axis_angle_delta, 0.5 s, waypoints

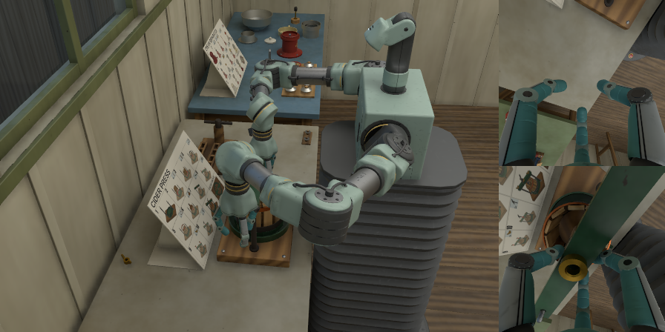R 389 -6 961, 0 1 -100, -100 -1 0, 38, tips 0 -38 146, 17 13 144, -17 13 144. L 402 352 1046, 1 0 -100, -58 -81 0, 53, tips 0 35 147, 30 -18 146, -30 -17 147. Base. Camera 222 1232 1926, 13 -79 -60, -99 -15 -2

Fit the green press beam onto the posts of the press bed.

right position: 0.0 -0.1 4.1; rotation: -0.71 0.32 -0.63 0.2; gripper: 7.5; thumb: 0.0 -1.1 0.0; index: 2.3 1.0 0.2; middle: -2.3 1.0 0.2
left position: 0.0 0.0 0.0; rotation: 0.74 0.66 -0.10 0.1; gripper: 5.4; thumb: 0.0 0.0 0.0; index: 0.0 0.0 0.0; middle: 0.0 0.0 0.0
base: 0.0 0.0 0.0
